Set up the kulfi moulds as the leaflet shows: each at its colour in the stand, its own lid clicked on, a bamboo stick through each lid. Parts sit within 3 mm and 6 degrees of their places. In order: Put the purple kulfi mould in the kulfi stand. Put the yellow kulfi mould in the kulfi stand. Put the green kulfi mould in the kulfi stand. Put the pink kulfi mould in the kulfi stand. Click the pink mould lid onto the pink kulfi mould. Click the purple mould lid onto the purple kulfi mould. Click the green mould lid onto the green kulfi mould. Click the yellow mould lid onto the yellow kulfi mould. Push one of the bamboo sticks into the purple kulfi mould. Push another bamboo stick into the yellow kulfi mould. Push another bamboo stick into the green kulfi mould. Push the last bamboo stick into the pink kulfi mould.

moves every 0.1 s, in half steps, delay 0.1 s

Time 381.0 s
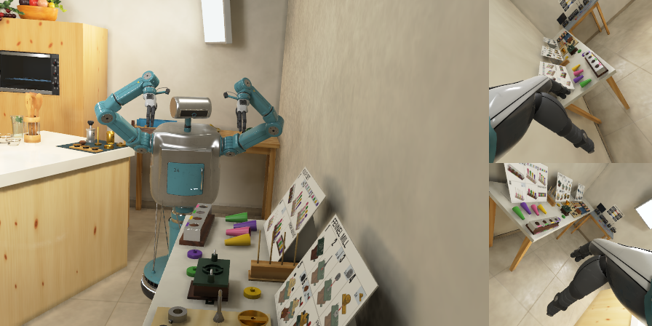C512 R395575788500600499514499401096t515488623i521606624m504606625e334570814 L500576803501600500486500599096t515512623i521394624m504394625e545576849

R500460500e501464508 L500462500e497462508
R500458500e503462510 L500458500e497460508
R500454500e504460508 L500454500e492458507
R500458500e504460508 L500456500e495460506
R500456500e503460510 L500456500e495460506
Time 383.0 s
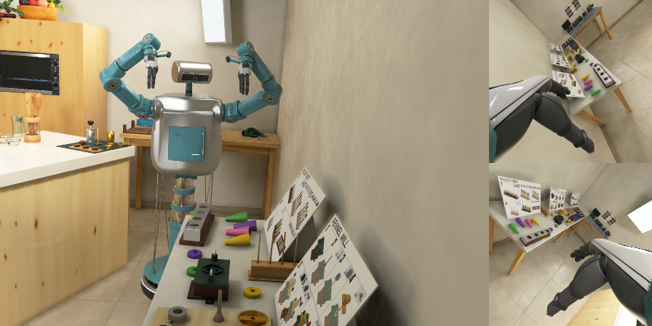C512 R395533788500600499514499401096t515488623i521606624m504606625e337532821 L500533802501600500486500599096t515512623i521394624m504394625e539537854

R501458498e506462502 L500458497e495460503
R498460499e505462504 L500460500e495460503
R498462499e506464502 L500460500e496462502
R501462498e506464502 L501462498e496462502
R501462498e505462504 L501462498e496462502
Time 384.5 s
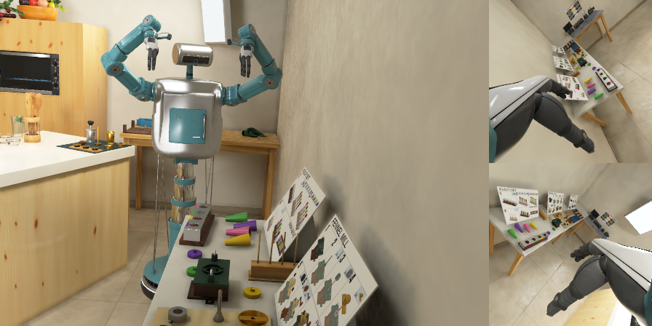C512 R395513787500600500514500401096t515488623i521606624m504606625e339513822 L500514801500600500486500599096t515512623i521394624m504394625e537518855

hold
B503498501
B506496502
B509494503
B511492503
B514490504
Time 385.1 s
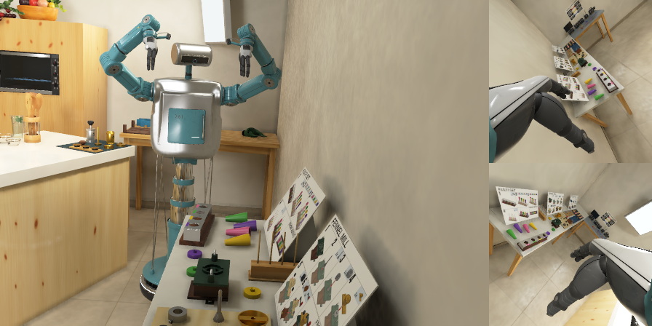C512 R395513783500600500515500401096t515488623i521606624m504606625e338513819 L499514799500600500486500599096t515512623i521394624m504394625e536518853

B517488505
B520487506
B522485507
B525483508
B528481509
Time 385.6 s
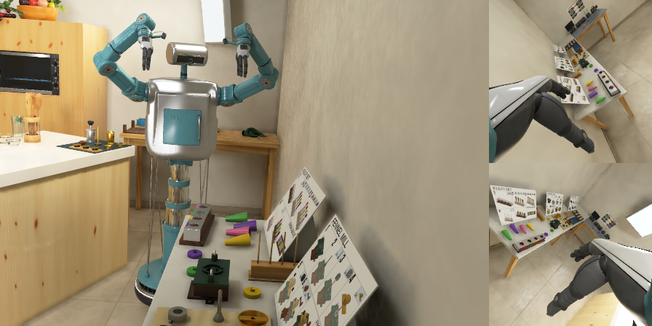C512 R391513770500600500517500401096t515488623i521606624m504606625e334513803 L496514788500600500483500599096t515512623i521394624m504394625e531518843

B531479510
B533478511
B535476511
B537474511
B540473512
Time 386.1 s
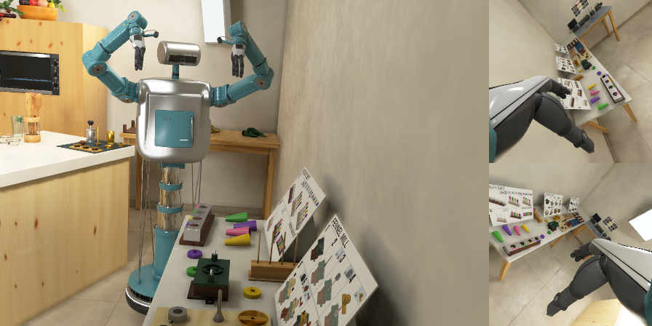C512 R387513748500600500521500402096t515488623i521606624m504606625e328513779 L490514770500600500479500598096t515512623i521394624m504394625e523518827

B542472513
B544470514
B546469515
B548468515
B550467516
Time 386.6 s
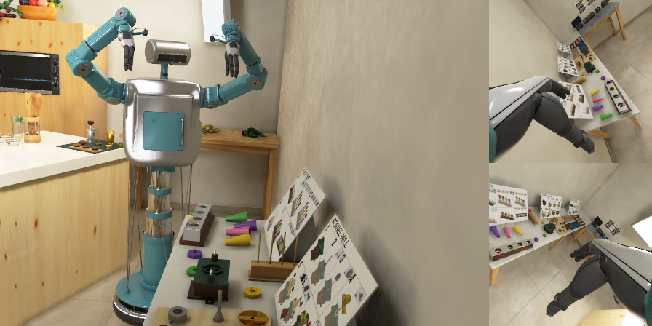C512 R382513719500600500526500404096t515488623i521606624m504606625e322513747 L484514747500600500474500596096t515512623i521394624m504394625e514518805

B552465516
B554464517
B555463517
B556462517
B557462518
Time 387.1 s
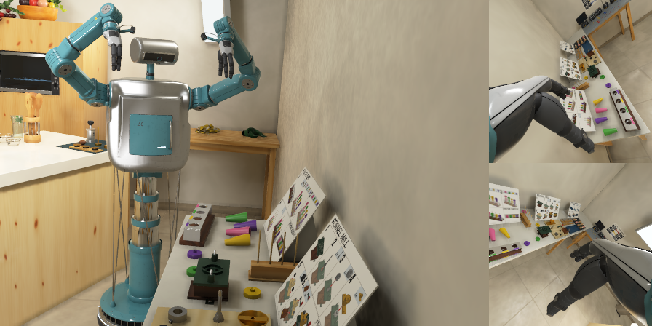C512 R379513684500600500533500405096t515488623i521606624m504606625e317513708 L479514718500600500468500595096t515512623i521394624m504394625e505518778

B558461519
B559461519
B560460518
B561459518
B562459519
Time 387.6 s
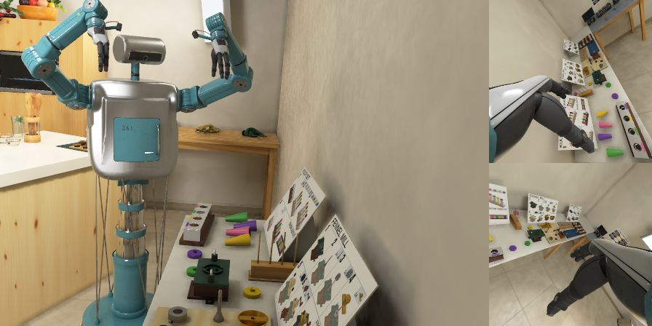C512 R378513649500600500539500408096t515488623i521606624m504606625e315513673 L476514690500600500461500592096t515512623i521394624m504394625e499518754

B562459520
B562459520
B562458519
B562458519
B562458519
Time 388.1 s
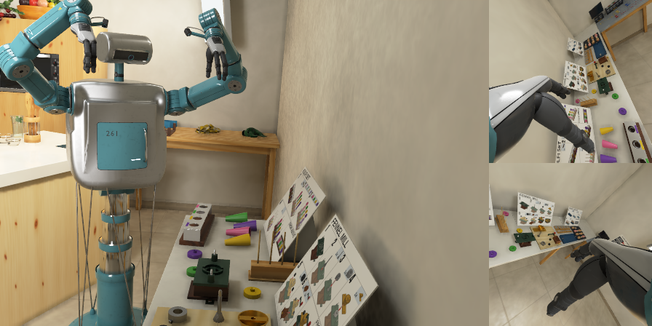C512 R380513604500600500546500411096t515488623i521606624m504606625e315513619 L474514653500600500454500589096t515512623i521394624m504394625e491518716

B562459520
B562459520
B561459519
B560460518
B559461518
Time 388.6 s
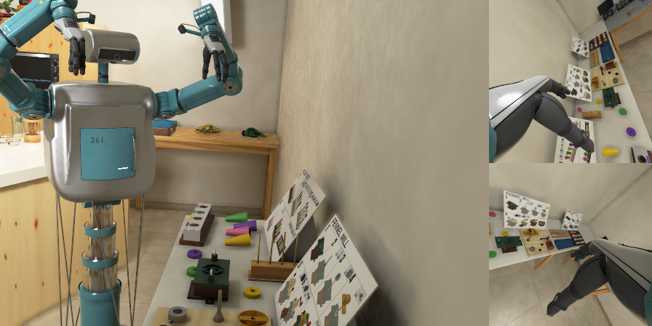C512 R386513564500600500553500415096t515488623i521606624m504606625e320513574 L476514620500600500447500585096t515512623i521394624m504394625e488518684

B559461519
B558461518
B556462517
B555463517
B554464517
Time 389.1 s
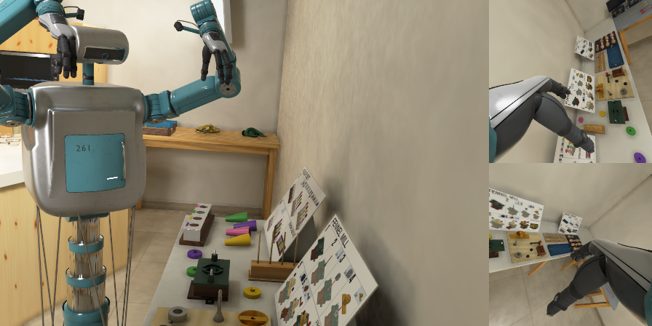C512 R393513527500600500558500419096t515488623i521606624m504606625e327513533 L479514589500600500442500581096t515512623i521394624m504394625e487518654

B552465517
B550466516
B548468515
B547469514
B545470514
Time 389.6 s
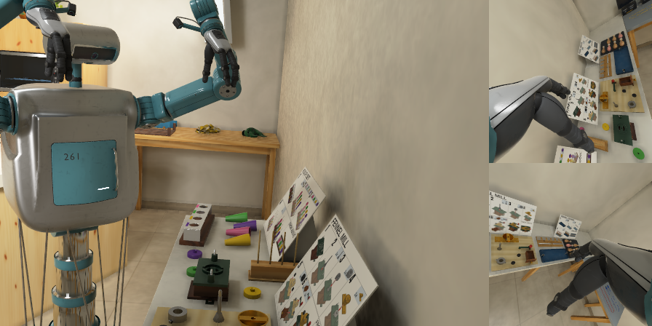C512 R402513496500600500563500423096t515488623i521606624m504606625e335513497 L484514563500600500437500578096t515512623i521394624m504394625e487518628

B543471514
B540472513
B538474512
B536476511
B533477510
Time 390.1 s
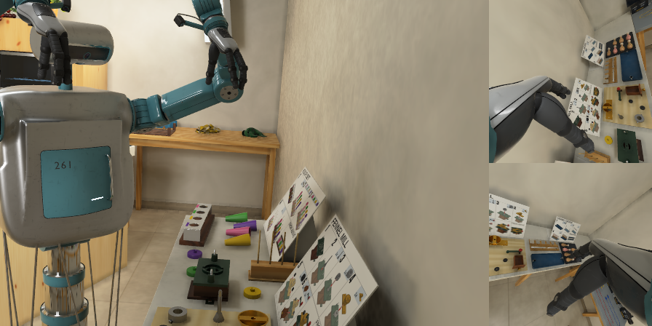C512 R410513471500600500567500426096t515488623i521606624m504606625e343513469 L488514542500600500433500574096t515512623i521394624m504394625e489518608

B531479510
B529481509
B526482508
B523484507
B520486506
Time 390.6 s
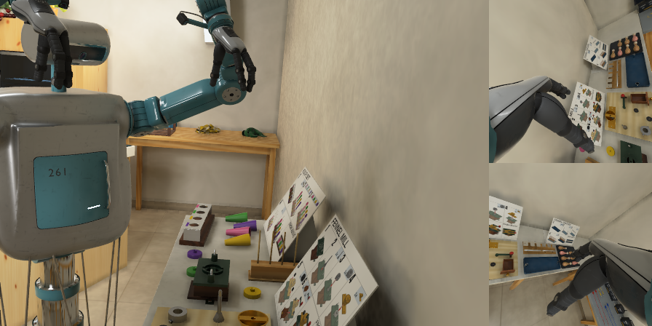C512 R416513454500600500569500428096t515488623i521606624m504606625e350513450 L493514528500600500431499572096t515512623i521394624m504394625e491518593

B517488506
B515490505
B512492504
B509494503
B506496502
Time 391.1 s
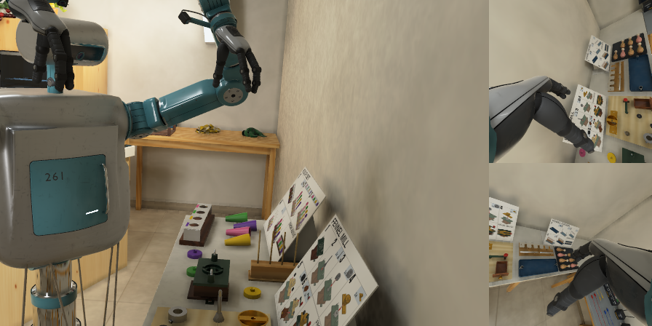C512 R420513446500600500571500429096t515488623i521606624m504606625e353513442 L495514521500600500430499571096t515512623i521394624m504394625e492518587

B504497501
hold
hold
hold
hold
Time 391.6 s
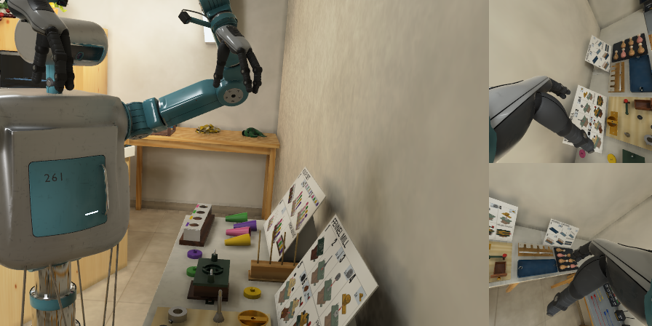C512 R420513445500600500571500429096t515488623i521606624m504606625e354513439 L495514520500600500429500571096t515512623i521394624m504394625e492518585

hold
L500500497500502497500
L499500492498506496500e502506494
L499498489496508492500e504512488
L500498487495510491500e507518485
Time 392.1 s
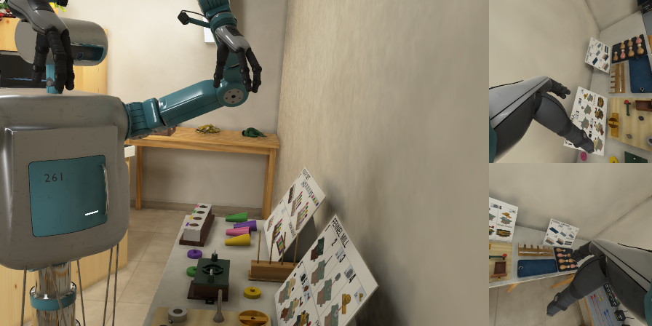C512 R420513445500600500571500429096t515488623i521606624m504606625e354513439 L495514519502600499431502573096t515512623i521394624m504394625e492518585

L498498486493512487500e508522483
L500496484491514485500e508526483
L502494484488516483500e509532479
L504492482486516482500e510540477
L507490485483514479500e510544477
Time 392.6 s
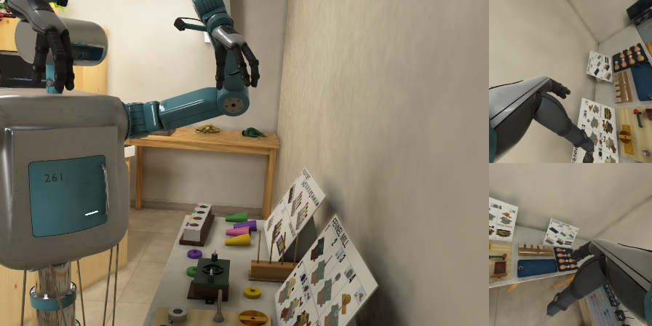C512 R420513445500600500571500429096t515488623i521606624m504606625e354513439 L496512514515598490442517580096t515512623i521394624m504394625e494524580

L510488490480512480500e508546476
L517488498478510480500e509554479
L526488505476506479500e508560476
L535490514473502479500e504568475
L544492524472496481500e502572478
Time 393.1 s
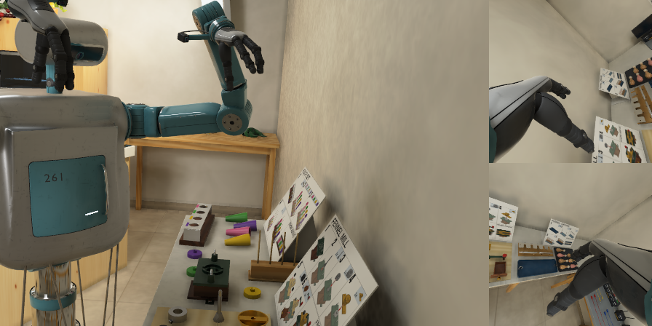C512 R420513445500600500571500429096t515488623i521606624m504606625e354513439 L501509513531590469455543578096t515512623i521394624m504394625e496537574

L555498540472490483500e498574480
L566508559473482486500e494582482
L576522578473472489500e490588490
L583538595476464492500e485590496
L585556615481456495500e480592500
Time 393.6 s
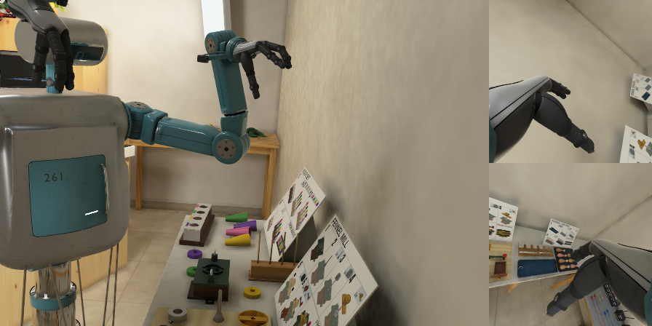C512 R420513445500600500571500429096t515488623i521606624m504606625e354513439 L521511530550573453450568554096t515512623i521394624m504394625e494563570

L583578634486450502500e475592506
L574598652489444507500e469592511
L559616671496438512500e462592516
L536632685504432518500e458588521
L510642695510430523500e453584527
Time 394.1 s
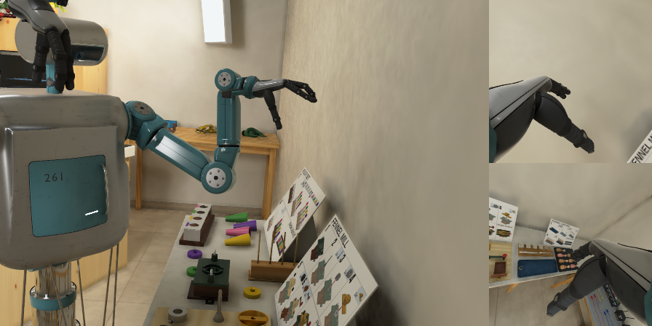C512 R420513445500600500571500429096t515488623i521606624m504606625e354513439 L539539572563574477427567516096t515512623i521394624m504394625e485588572

L487632711509424527500e460568535
L476606732497414530500e480538548
L467584743484408530500e503510558
L451572735478408528500e510494561
L428570713475412526500e510492559
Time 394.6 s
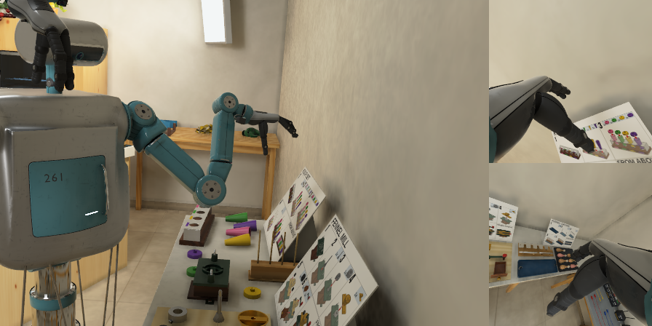C512 R420513445500600500571500429096t515488623i521606624m504606625e354513439 L531567633544589512424544453096t515512623i521394624m504394625e481597585

L407568687477418523500e508492555
L397566658478424521500e506492551
L393562630481432521500e503492545
L395558606482440519500e501492541
L399554584482448516500e502492537
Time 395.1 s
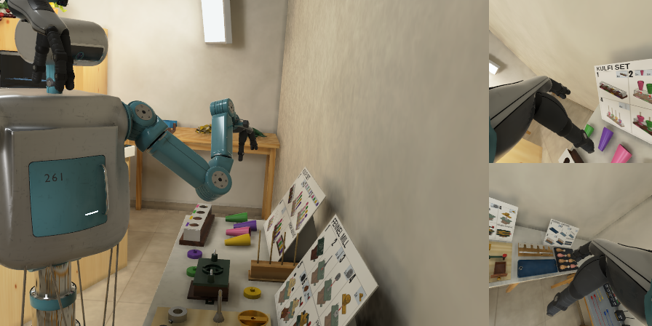C512 R420513445500600500571500429096t515488623i521606624m504606625e354513439 L504585673516598512464517408096t515512623i521394624m504394625e483595598

L408546563483454515500e501492531
L420540547486462515500e500492526
L434532535489468511500
L447526525490476510500
L460520515492482507500
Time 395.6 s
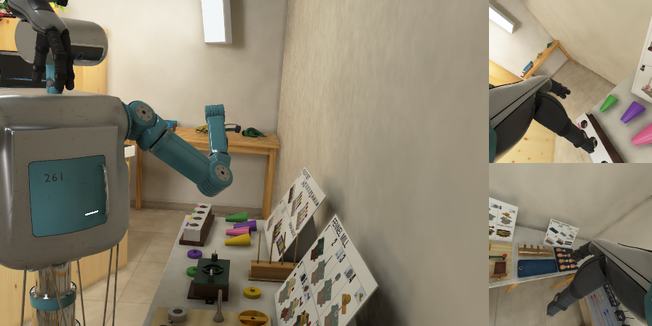C512 R420513445500600500571500429096t515488623i521606624m504606625e354513439 L484595684503600503493503400096t515512623i521394624m504394625e483593603

L474512510496488505500
L488506506
hold
L501500498500500500500
hold
hold
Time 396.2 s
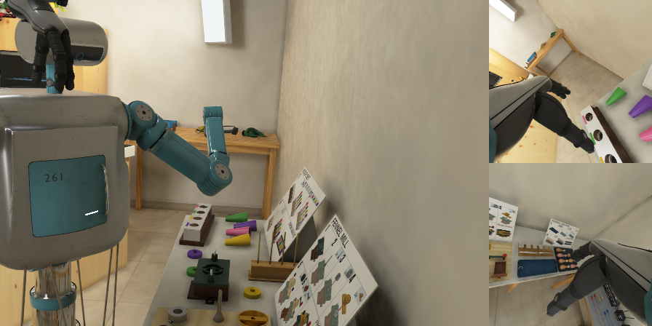C512 R420513445500600500571500429096t515488623i521606624m504606625e354513439 L479597686500600500500500400096t515512623i521394624m504394625e482593606

L500500500
Le488512509
Le474526520
Le463532527
Le460532532
Le458530531
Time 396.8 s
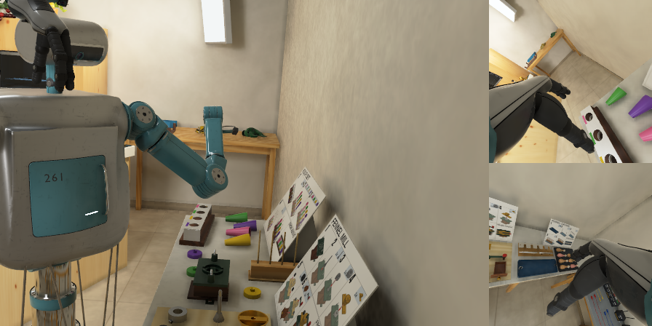C512 R420513445500600500571500429096t515488623i521606624m504606625e354513439 L479597686499600500500500400096t515512623i521394624m504394625e476599611

Le463522527
hold
hold
L523496500t500499500i500501500m500501500e516490492
L547490501503500500500t500494501i500506501m500507500e532478482
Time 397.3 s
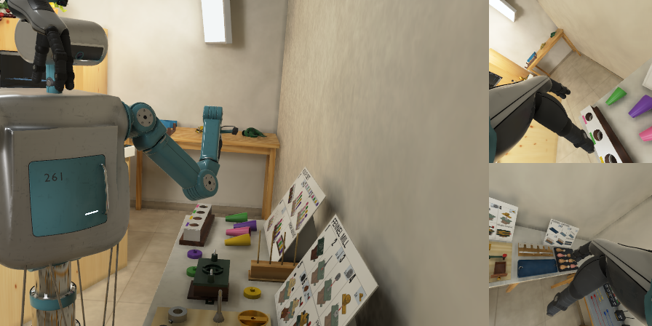C512 R420513445500600500571500429096t515488623i521606624m504606625e354513439 L479598686499600500500500400096t515512623i521394624m504394625e472601613

L576490501507498501500t500489501i500512501m500512500e543470468
L596494501510498500500t500485501i500514501m500512500e536474470
L606506501511498499500t500487500i500512500m500512500
L604522503513498500500t500488500i500511500m500512500
L599542504514500498500t500489500i500511500m500512500
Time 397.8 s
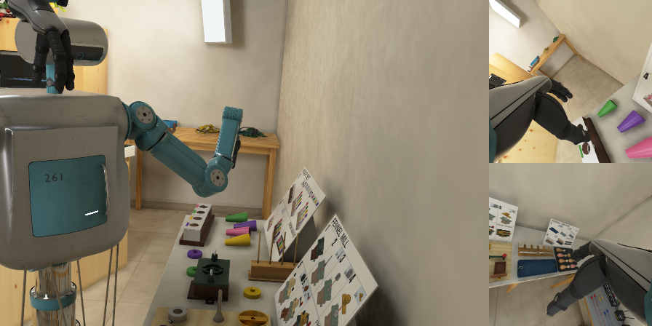C512 R420513445500600500571500429096t515488623i521606624m504606625e354513439 L502597686499600507502507400071t515496624i521411625m504409625e480596607

L590558502516500500500t500493500i500505500m500506500
L573576501514500498500t500495500i500505500m500505500
L553590501514498498500t500497500i500502500m500501500
L530602501t500489499i500508499m500504499
L512608501508500499500t500499500i500501500m500501500
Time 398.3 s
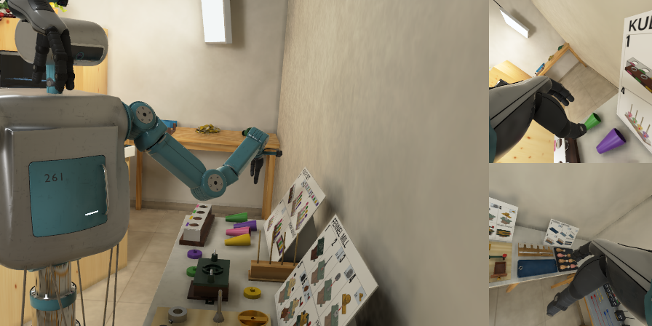C512 R420513445500600500571500429096t515488623i521606624m504606625e354513439 L521615687499598519504519402052t515486624i521420626m504419625e476601603

L498610503t500492499i500506499m500505499
L490606500506500499500t500505500i500497500m500500501
L489590501
L490572500503500500500
L493550499
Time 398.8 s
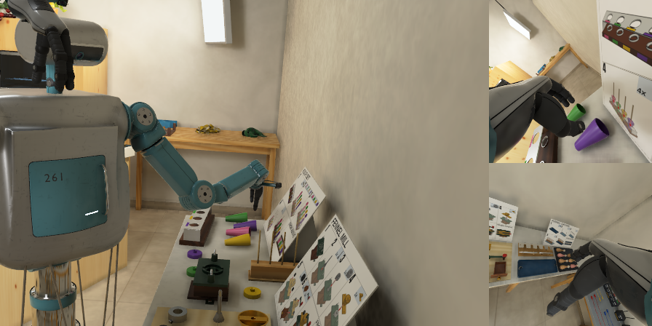C512 R420513445500600500571500429096t515488623i521606624m504606625e354513439 L520640687499597523504523403047t515483624i521422625m504421625e469607602

L496534499
L499516502
hold
hold
hold
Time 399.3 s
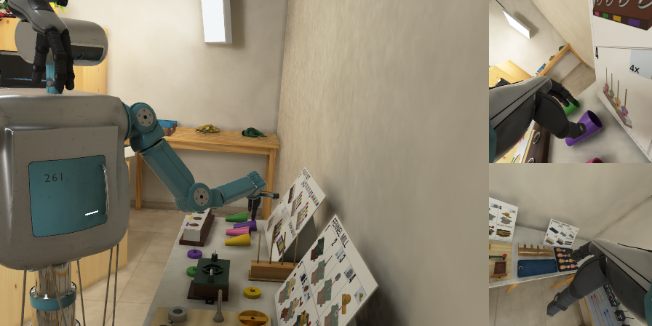C512 R420513445500600500571500429096t515488623i521606624m504606625e354513439 L519648687499597523504523403050t515486624i521421625m504420626e467609602

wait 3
L498510499501502498500
L497522498
L495532496500504500500
L497536498502504501500
L498536499
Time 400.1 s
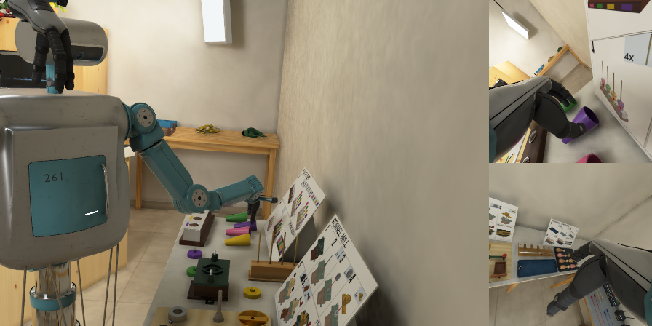C512 R420513445500600500571500429096t515488623i521606624m504606625e354513439 L519652687500597524502524403050t515486624i521421625m504420626e465610602

L498536499500502500500
L500530500
L500522500
hold
hold
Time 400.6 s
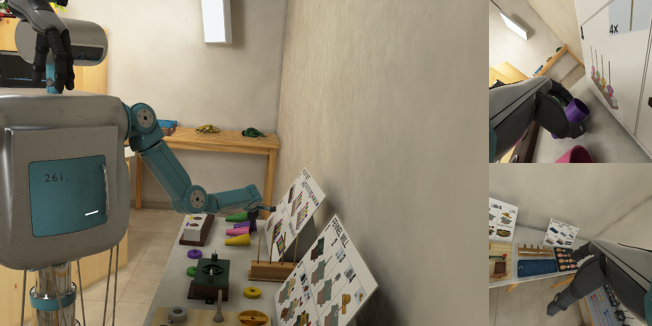C512 R420513445500600500571500429096t515488623i521606624m504606625e354513439 L519660687500597524501524403050t515486624i521421625m504420626e464611603

hold
Lt500494500i500505500m500506499
hold
hold
Lt500496500i500504500m500505500
Lt500501500i500499500
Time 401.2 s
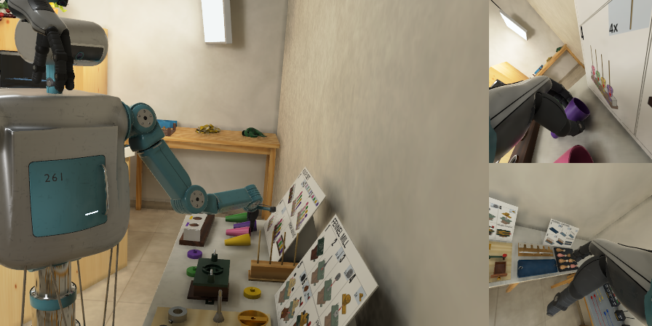C512 R420513445500600500571500429096t515488623i521606624m504606625e354513439 L519660687500597524501524403040t515481624i521425625m504427625e464611603

Lm500504500
Lt500498500i500502500m499500500
Lt501489498i500507499m500502499
Lt501481496i500512498m500504498
Lt501480496i500512498m501506499
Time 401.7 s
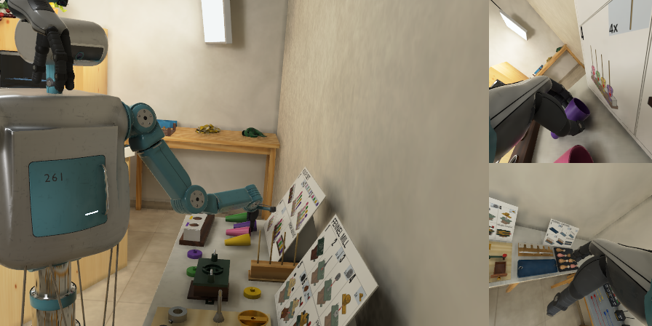C512 R420513445500600500571500429096t515488623i521606624m504606625e354513439 L519660687500597524501524403037t516480624i521426625m504429625e464611603

L500494500t501481496i499513497m500506498
L500482500
L501460496m500507498
L501436488500500497500
L497422478496504492500
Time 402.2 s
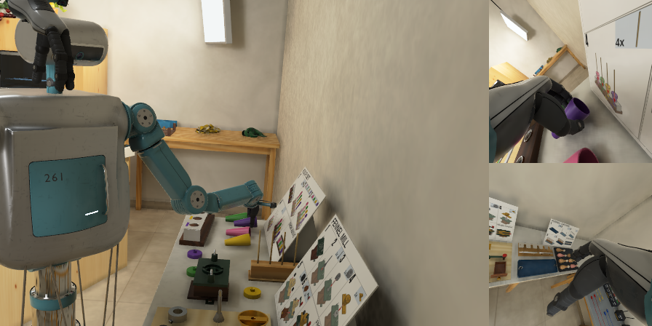C512 R420513445500600500571500429096t515488623i521606624m504606625e354513439 L519652686501597524501524403036t515479624i521427625m504429625e464611600

L491420463491510485500
L480432457487512477500e479516458
L467452461485514473500
L457468467484516472500
L453478469483518469500
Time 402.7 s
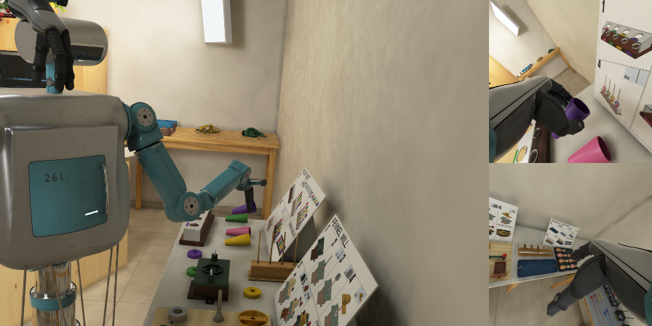C512 R420513445500600500571500429096t515488623i521606624m504606625e354513439 L513636676523597512493514401036t515479624i521427625m504429625e458616590

L454482471483518469500
L451486475485518470500
L451488475485518470500
L451488475483518469500
L453490473483518469500
